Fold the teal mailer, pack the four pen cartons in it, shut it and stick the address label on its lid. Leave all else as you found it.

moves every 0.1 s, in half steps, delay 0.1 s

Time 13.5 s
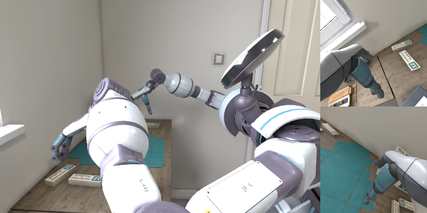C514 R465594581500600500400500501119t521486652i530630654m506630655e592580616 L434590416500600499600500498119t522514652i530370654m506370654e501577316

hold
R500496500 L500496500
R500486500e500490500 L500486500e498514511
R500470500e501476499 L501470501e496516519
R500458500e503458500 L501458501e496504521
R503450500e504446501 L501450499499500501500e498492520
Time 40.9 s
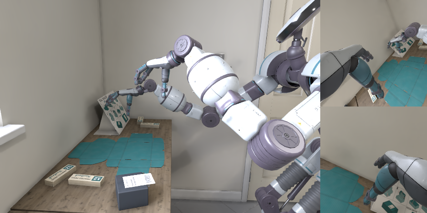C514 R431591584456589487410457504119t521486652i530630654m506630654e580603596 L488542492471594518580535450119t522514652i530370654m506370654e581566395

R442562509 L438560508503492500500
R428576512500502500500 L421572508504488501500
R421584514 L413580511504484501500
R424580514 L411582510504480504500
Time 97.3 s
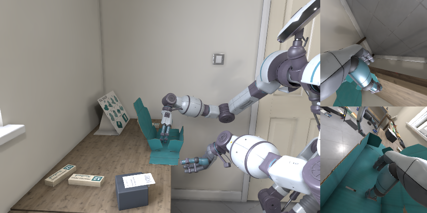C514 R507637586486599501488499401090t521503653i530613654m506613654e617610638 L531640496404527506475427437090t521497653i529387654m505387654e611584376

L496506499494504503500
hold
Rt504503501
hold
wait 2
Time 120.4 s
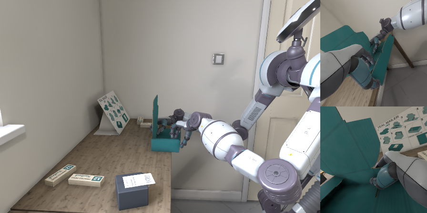C514 R492635600476549416404478514000t521547652i528565654m507563651e637633613 L525626546471593522544533417063t521483653i530401654m506400654e597604409

hold
hold
R500490500503500503500 L500498500494504495500
R499482499506498503500 L500496497490508490500m500502500
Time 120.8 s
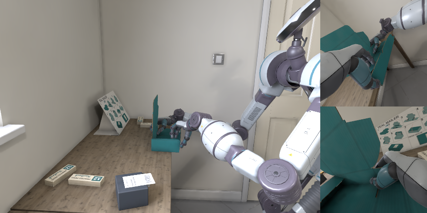C514 R492634600476549416404478514000t521547652i528565654m507563651e637633613 L525626546471593522544534417062t521483653i530401654m506400654e597604409

R499484499 L494494497486512495500
L491500497484516502500m500502501
Ri500478489m500489494 L490502499486514515500
L492504500488512524500m500501501
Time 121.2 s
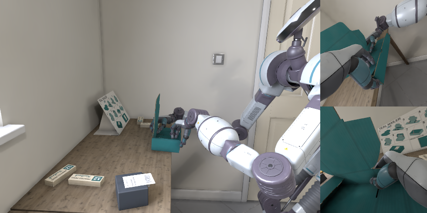C514 R492632600477550417404477513000t521547652i528564654m507563651e637633614 L524625545475595516538525411061t521483653i530401654m506402654e591598410

L490506502490510531500m500499500
R501500499501500501500t503530487i497480491 L486504503488508530500t500499501
L477508504485504522500
L472508507483498515500m500499500
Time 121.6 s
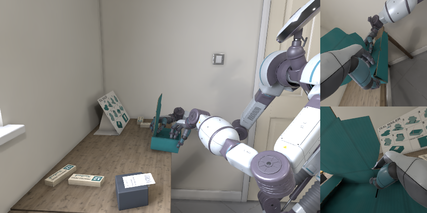C514 R492632600476550417404476513000t522547652i532564654m508563651e637633614 L522626545458590511526524407062t521484653i530401654m506402655e591598410

L476506505487498507500
hold
L499500499
Lt500499499
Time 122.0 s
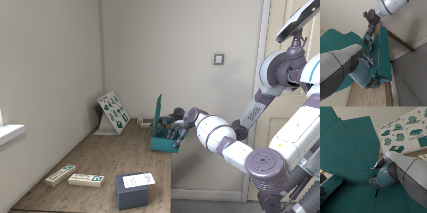C514 R492632600476550417404476513000t523546653i533564654m508563651e637633614 L517627546452588504525518405063t521484654i530400654m506401655e588597413

hold
R499502501
R499506501 Li499502501
R500510500
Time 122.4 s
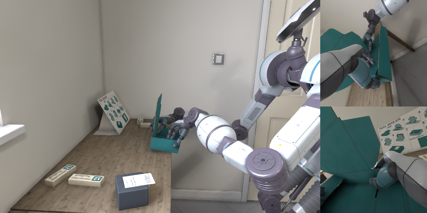C514 R492632600476550417404476513000t523546653i533564654m508563651e637633614 L517627545452588504525518405063t521484653i530400654m506401655e588597413

R500512500
R500510500 Li500502500
hold
Li501502499
